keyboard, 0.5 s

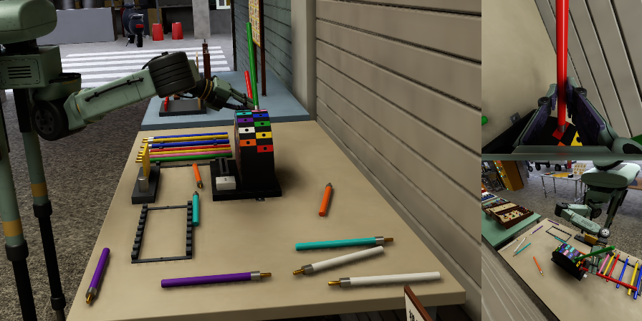R 14 380 1749, 85 45 28, 53 -78 -34, 14. Base. Camera 1351, -1 30 95, 100 4 0

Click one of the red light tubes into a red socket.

> s2 z11
